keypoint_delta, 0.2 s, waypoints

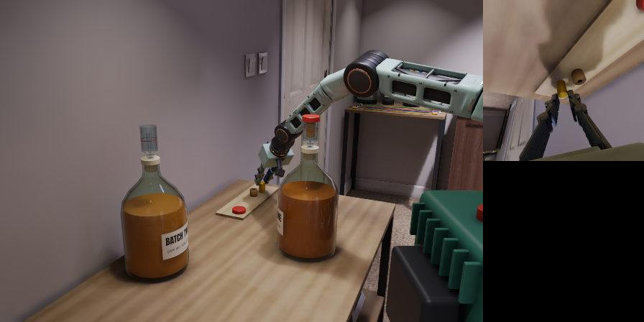R 72 519 1481, -25 77 59, -92 1 -40, 23. Base. Camera 579, 0 29 96, 100 1 0

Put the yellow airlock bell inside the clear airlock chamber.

R500500500496500498504500502 B500500500
